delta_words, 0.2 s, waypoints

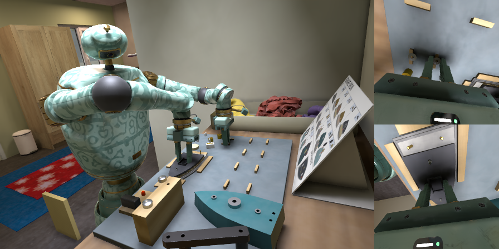R -59 371 722, -8 98 -16, 89 0 -46, 32. L 122 390 878, 0 100 0, -47 0 -88, 18. Base. Camera 1226, -4 31 95, 99 13 0

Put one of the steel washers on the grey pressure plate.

R up 1 tipaway 0 close 10 L right 1 up 8 tipaway 0 close 4 B500500500
